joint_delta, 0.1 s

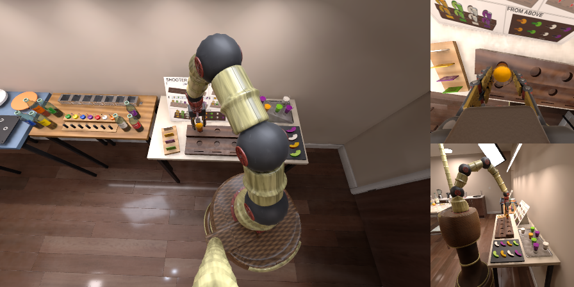R joints -5 29 32 90 0 29 16, 596 50 125, 0 0 -100, -20 -98 0, 49. Torso joints 410. Camera 37 170 1020, 40 -17 -90, -37 -93 0

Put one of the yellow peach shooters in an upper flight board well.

R500501500500498501502515
